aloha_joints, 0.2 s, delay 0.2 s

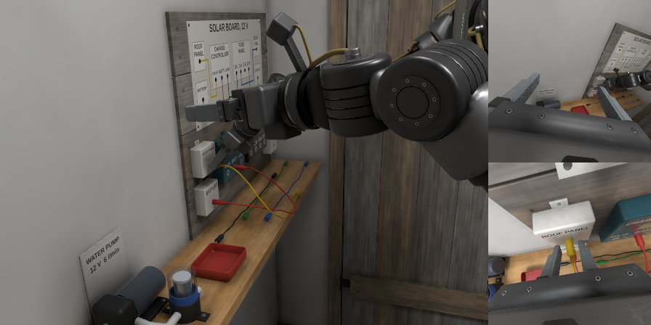R joints 53 -1 -51 74 -45 -80 -88, 683 6 210, 66 -2 -75, 1 -100 4, 32. L joints -15 50 52 136 -57 -2 -97, 448 430 447, 90 -41 -15, -41 -91 -1, 110. Torso joints 917. Base. Camera 210 959 553, 36 -88 -31, -93 -36 -6
[-0.256, 0.872, 0.914, 2.371, -1.001, -0.031, -1.698, 1.00, 0.921, -0.010, -0.886, 1.289, -0.777, -1.388, -1.533, 0.29, 0.917, 0.000, 0.000, 0.000]

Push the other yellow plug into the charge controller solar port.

[-0.257, 0.871, 0.916, 2.370, -1.001, -0.029, -1.699, 1.00, 0.852, -0.045, -0.751, 1.401, -0.873, -1.534, -1.534, 0.29, 0.917, 0.000, 0.000, 0.000]
